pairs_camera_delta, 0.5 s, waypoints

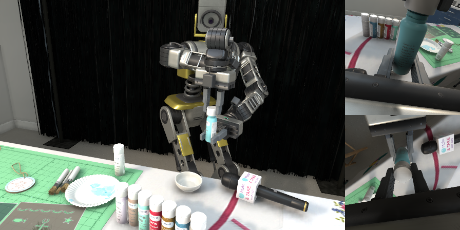R 123 -18 801, -3 94 34, 79 22 -56, 31. L 115 74 827, -67 39 -63, -74 -25 63, 31. Camera 481, 3 -94 -34

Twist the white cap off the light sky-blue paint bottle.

R: position x=-22 y=-16 z=-23 rotation rx=-0.1 ry=+2.4 rz=+0.8 grip=-5 | L: position x=+0 y=+0 z=+0 rotation rx=+0.0 ry=+0.0 rz=+0.1 grip=-5
